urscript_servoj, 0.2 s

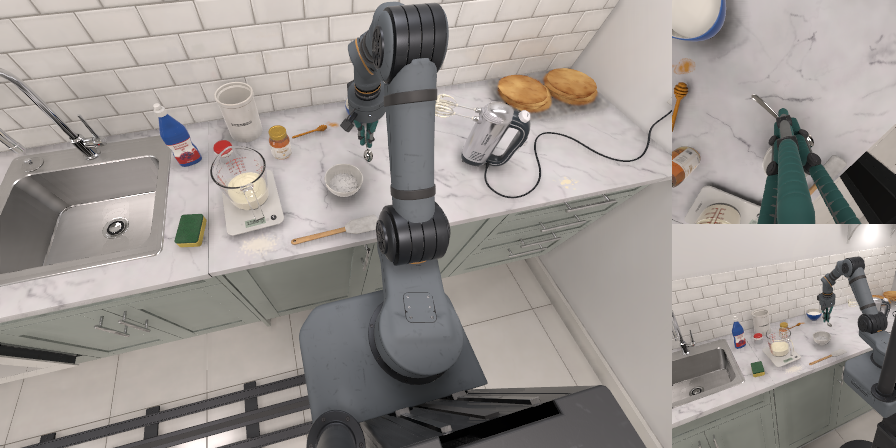R joints 13 -9 32 97 -23 49 1, 640 -102 1011, 15 -13 -98, -18 -98 11, 11. Torso joints 820. Base. Camera 6 152 1638, 50 -12 -86, -24 -97 0
servoj([0.2327, -0.1644, 0.5612, 1.6977, -0.4085, 0.8545, 0.0119])
rq_move(232)
set_torso([0.820])
set_base([0.000, 0.000, 0.0000])

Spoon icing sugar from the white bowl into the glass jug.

servoj([0.1873, -0.1321, 0.5199, 1.7565, -0.4729, 0.8200, 0.2456])
rq_move(247)
